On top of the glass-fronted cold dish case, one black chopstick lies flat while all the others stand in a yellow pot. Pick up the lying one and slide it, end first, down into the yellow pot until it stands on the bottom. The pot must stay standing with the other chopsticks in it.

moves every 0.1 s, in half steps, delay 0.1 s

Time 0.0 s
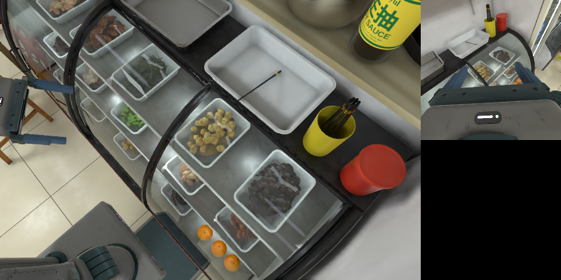C567 R422630322590542507505505400110e392621234

hold
R509504508499498502500
R524510524493494505500
R543516539489492506500
R555520550487488510500
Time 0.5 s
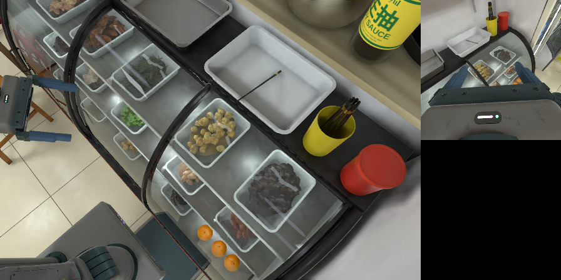C567 R424632325589544508508503400110e394621236

R559524554487486510500
R562526554487484510500
R566528552488484511500
R568528550488484511500
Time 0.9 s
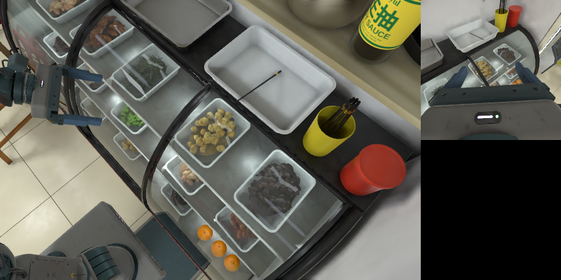C567 R435636334586550511516495401110e403619243

R569530546490484512500
R570530544491484511494
R571530543491484511500
R572530539492484509486
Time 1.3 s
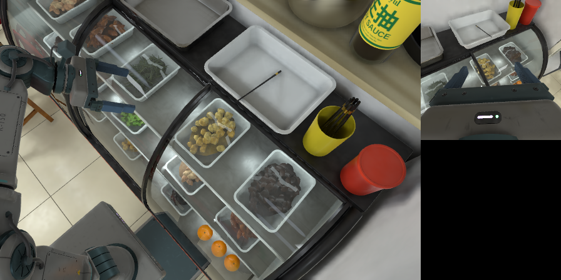C567 R449642345580558516527488404108e411619248

R575532536494484510500
R572532533495484512488
R573530531496484510500
R576530528498484509486
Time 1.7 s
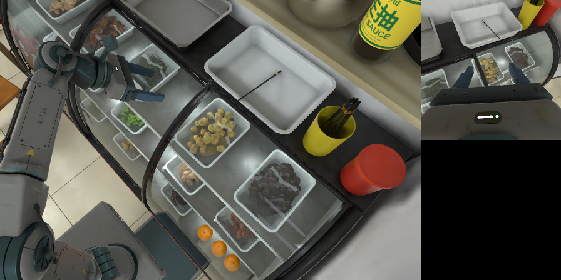C567 R466649353572566522540486409082e418619252

R577530524498484509500
R577530521499484510487
R578532520501484508500e543506505
R578530517502484507490e544508501
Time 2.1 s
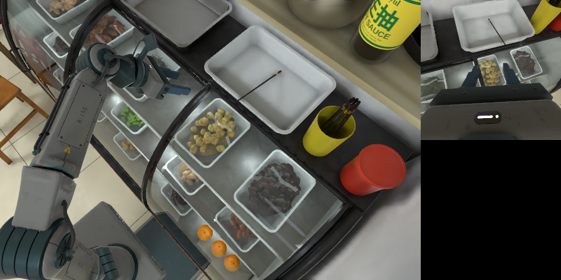C567 R482656358565570528551487415055e426620255

R579528510505484507500
R577526508505484507495
R578526504506486505500
R581526504507486504500
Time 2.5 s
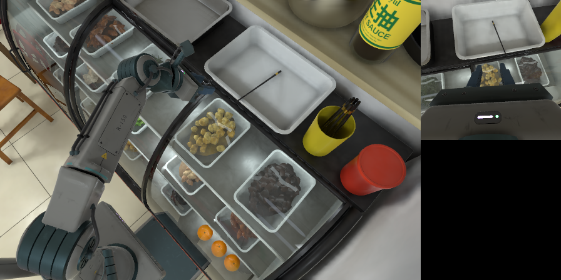C567 R498662361558573537560492421040e434622255

R581524498507486504500
R578522496507488504500
R567518492509490502500
R555514492507492501500
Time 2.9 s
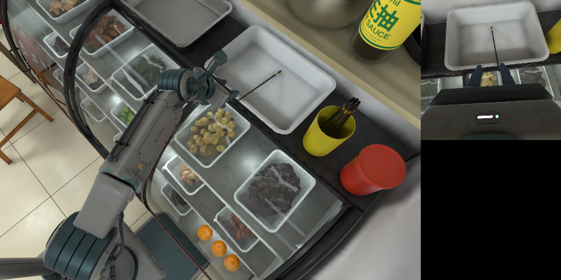C567 R514667361552572545567498426040e444624254

R534508495506494500500
hold
R503502500
hold
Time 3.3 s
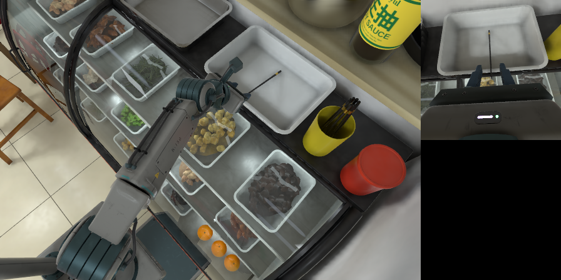C567 R520668360551571549570500428040e449626253

hold
hold
Re505490497
Re507478498
Re504470501
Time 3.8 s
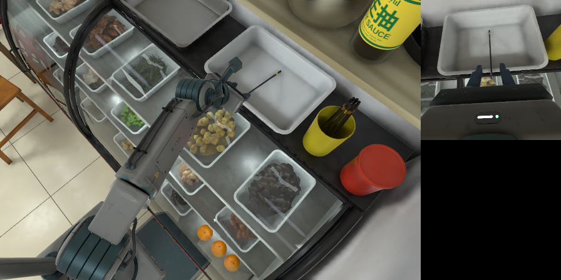C567 R520668360551571549570500428040e449625252

Re502470501
Re502474501
hold
hold
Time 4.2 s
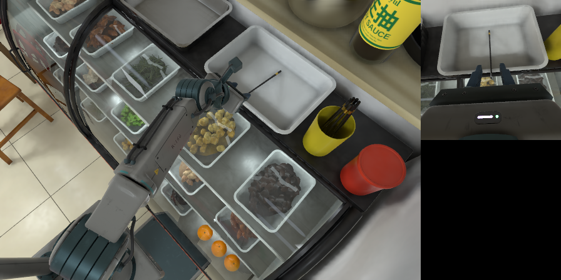C567 R520668360551571549570500428040e449619252

hold
hold
hold
R509510511495500506500
R523524522490500512500
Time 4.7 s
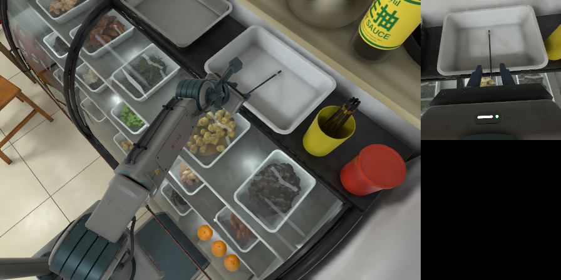C567 R520668360551571549570500428040e450619252

R535542536486500517500
R538552538484500518488
R535556539488500514500
R534556534492500509484
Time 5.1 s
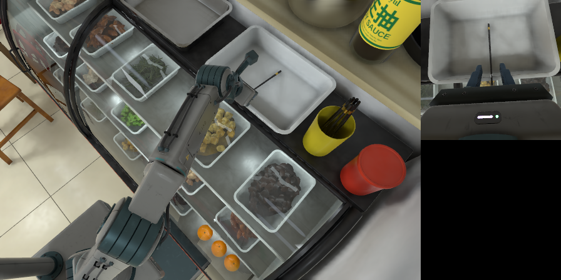C567 R526676366543580542570501428040e463627261

R526546525
R520534517
R509516508
R503506503
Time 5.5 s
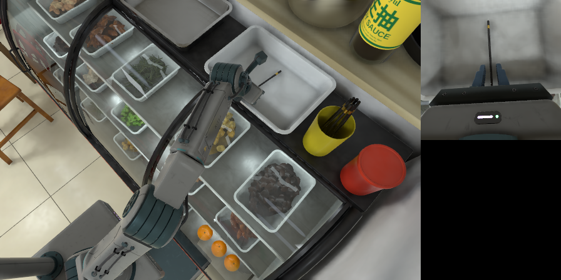C567 R532686372540583539570501428024e470634268

hold
hold
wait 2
R500500500500500500476
hold
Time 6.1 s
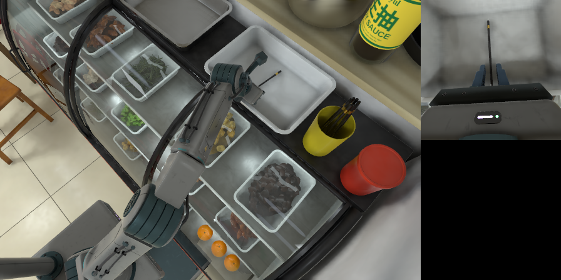C567 R532686372540583539570501428019e471635268

hold
hold
R500486497501502496500
R498460493505504491500
R495432485513506485500
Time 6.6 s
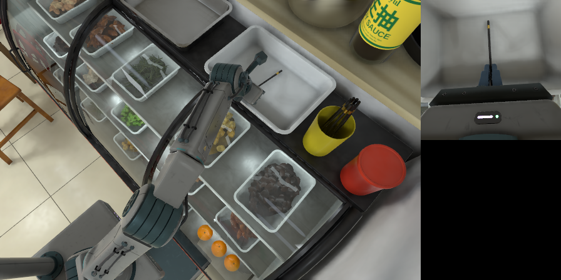C567 R532686372541582539569500428005e470634268

R495412475521508476500
R496406462526512467500
R495412454527514465500
R494428452526512470500
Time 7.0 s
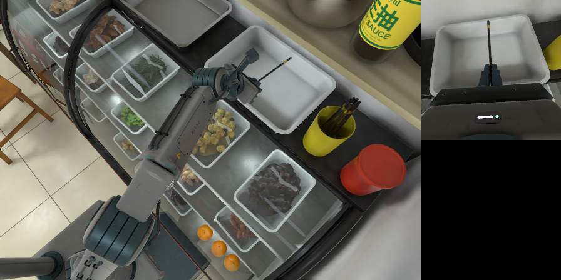C567 R531670367555569547565499424005e458625261

R496448459520508477500
R498470472512506484500
R500488487
hold
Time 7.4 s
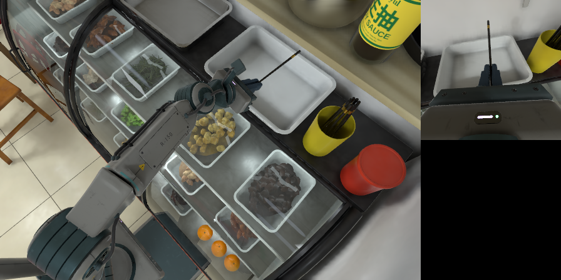C567 R530658359570550551559500420005e443617255

hold
hold
hold
R500492497513510509500
R501482493530520518500
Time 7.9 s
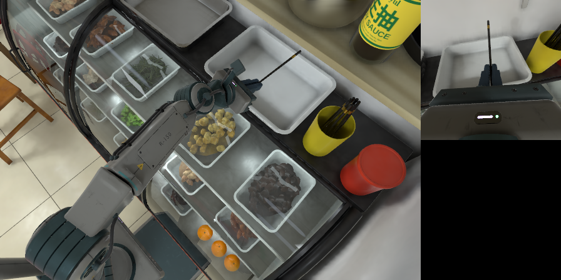C567 R530658359570550551559500419005e442616255

R499474486543528527500
R499472483550534530500
R501470480553536533500
R499470480553536533500
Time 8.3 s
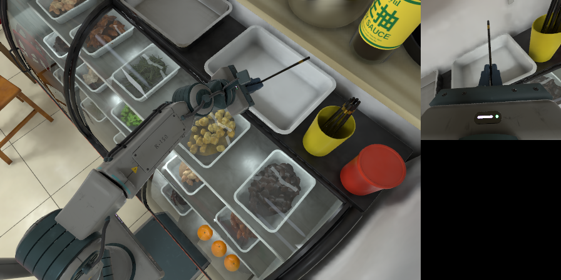C567 R530654357570549552545526415005e438615254

R500470476555538534500
R499468473555538534500
R499468473555536534500
R499468473555536534500
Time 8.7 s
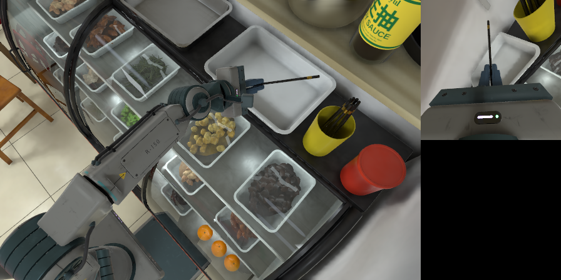C567 R530647352573546551507568427005e433614252

R499470470555538534500
R501470469553538533500
R502470467553538533500
R503470466555536534500
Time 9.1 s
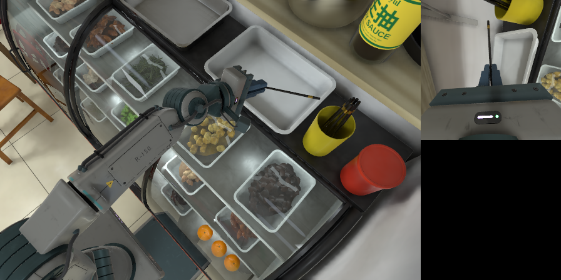C567 R530641346575545549473588461005e428613250

R504472464555536534500
R506470463555538534500
R504472464554538536500
R506474463554536536500
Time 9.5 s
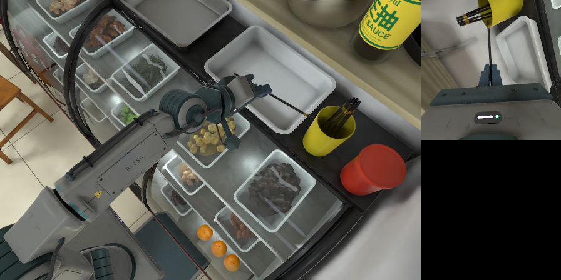C567 R531635339576545546447584507005e424612248

R509474462553536533500
R510474464553536533500
R512478465552536532500
R513480466548534531500
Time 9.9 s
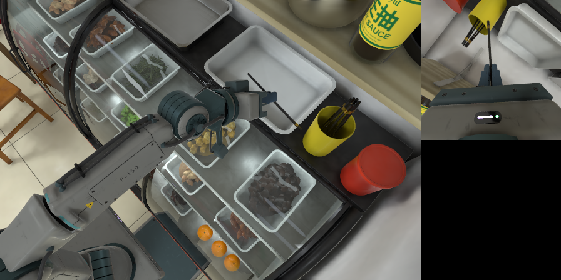C567 R532630332577546544436562545005e422612247

R513482469545530528500
R515486473540526524500
R515490479536524520500
R514492481530520518500
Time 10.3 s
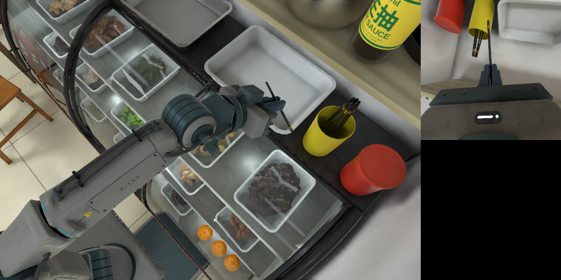C567 R535626325576549542440528575005e422612246

R514494483524516515500
R516494485518514513500
R515496489512508508500
R514498493506504502500
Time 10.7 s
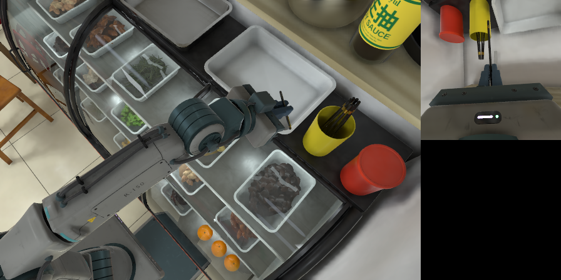C567 R538625322576550542449505586005e423612246

hold
R501500498500500500500
R500500500
hold
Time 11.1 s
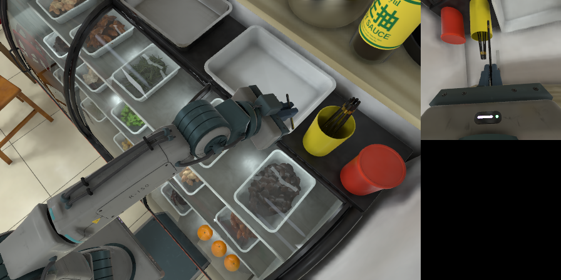C567 R540624320576550541452500588005e424612246

hold
hold
hold
R520498501
R543496503
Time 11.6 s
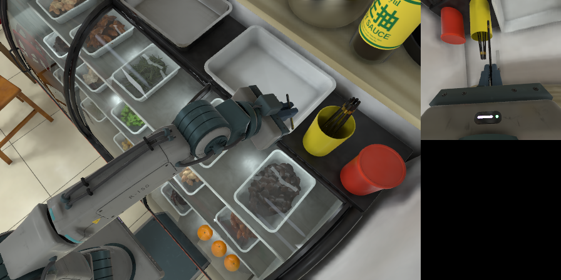C567 R540624320576550542452501588005e424612246

R563496507498502499500
R570496508
R563498510497502497500
R557504507e557514510
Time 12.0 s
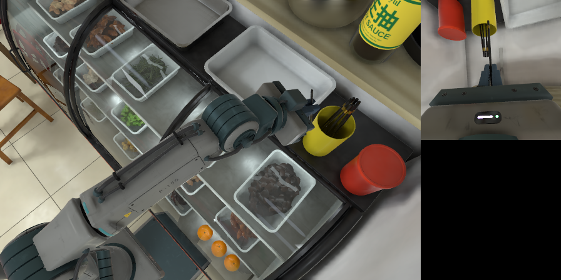C567 R553623322577550540453502588005e435614249

R544512507
R533518505498500499500
R520526507499500502500
R518530507497500503500
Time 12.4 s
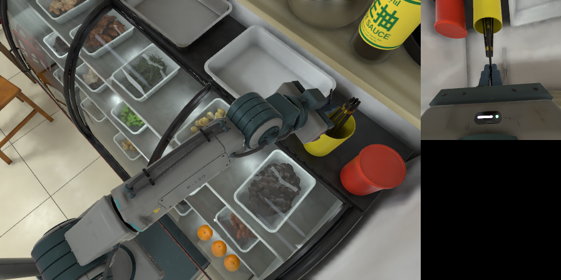C567 R561626323577550539453503588005e444616251

R520534507496500507500
R522536508495500512500
R523538510494500516500
R523538510491498519500
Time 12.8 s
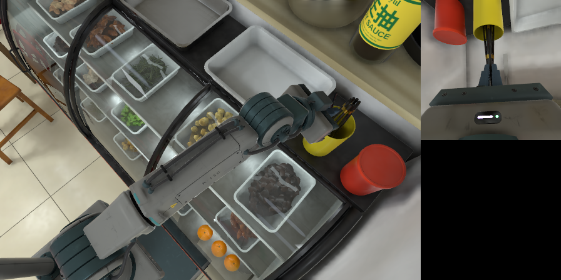C567 R565634325574556538453503588005e450619253

R523542510491498519500
R521546510493500518500
R518548507494500513500
R513546506496500510500
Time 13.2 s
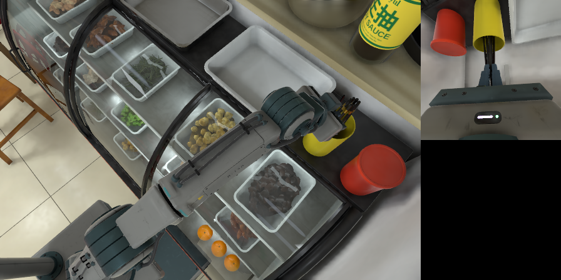C567 R570642327566567534452502588005e460624257

R510548504498500509500
R506546502496500507500
R503544503498500506500
R503540503499500504500
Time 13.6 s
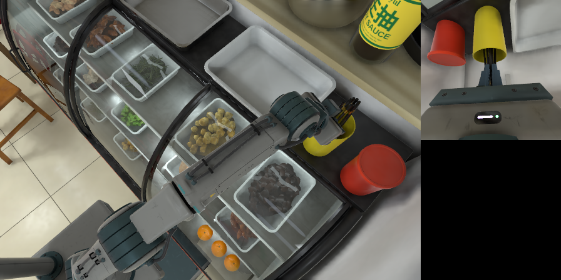C567 R572651327562571533452501588005e464627259

R503532500
R501522498499500502500
R500510500
hold
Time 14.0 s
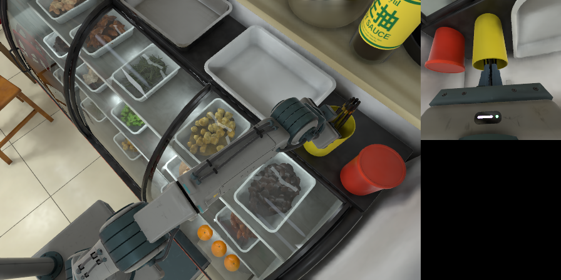C567 R572658328560573532452501588005e464627259

hold
hold
R500500500500500500517
R500500500
hold
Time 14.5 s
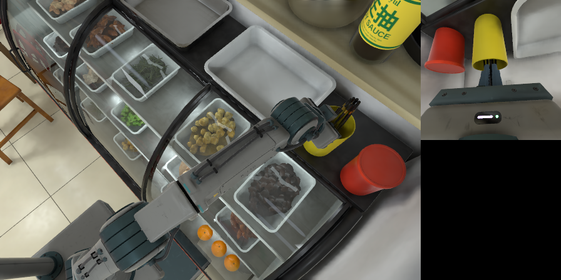C567 R572658328560573532452501588005e465627259

hold
R497498497
R485494493
R469490484
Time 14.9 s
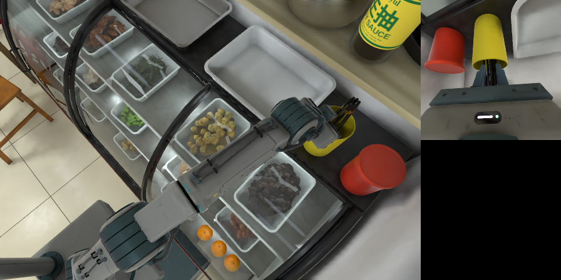C567 R572658328560573532452501588022e464627259

R451484474500500500503
R437480466500500500525
R426478460
R417478458500500500517
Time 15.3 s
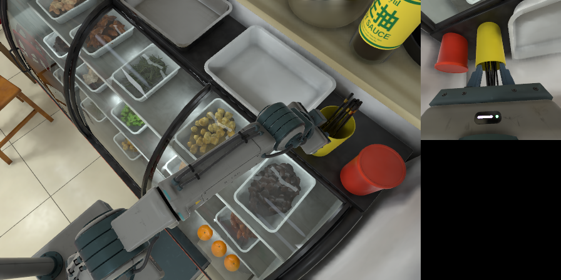C567 R563655323561573532452501588047e455621254

R420478458
R426482460499500502503
R440486469
R456490478
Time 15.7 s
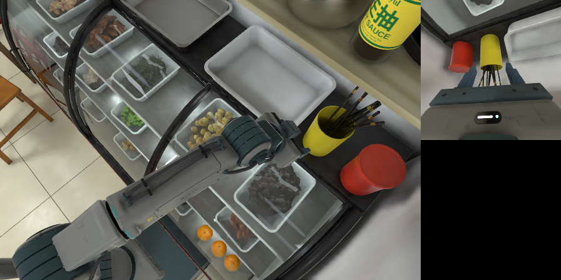C567 R547651314561572533452501588067e437614248

R476494488
hold
hold
hold
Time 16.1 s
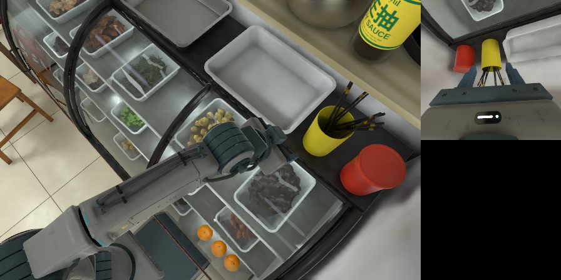C567 R541649311561573532452501588067e430612246

hold
hold
hold
hold
